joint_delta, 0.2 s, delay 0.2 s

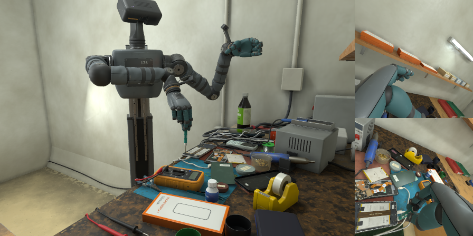R joints 83 -5 -94 104 44 -92 100, 355 153 119, 2 6 -100, 98 19 3, 2, tips 14 37 124, 24 55 126, 6 54 125, -10 41 60, -21 41 54. L joints -28 48 87 132 88 -64 70, 322 388 411, 79 -56 -24, -61 -76 -23, 96, tips 15 12 123, 21 -106 124, 4 -106 125, -13 -107 122, -28 -104 102. Torso joints 688. Camera 1174 -46 342, -96 20 -22, 20 98 -1

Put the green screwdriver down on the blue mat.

R490432505438518385634498t500506498i498495498m500497499r500500500l501500500 L500501500501499500502500
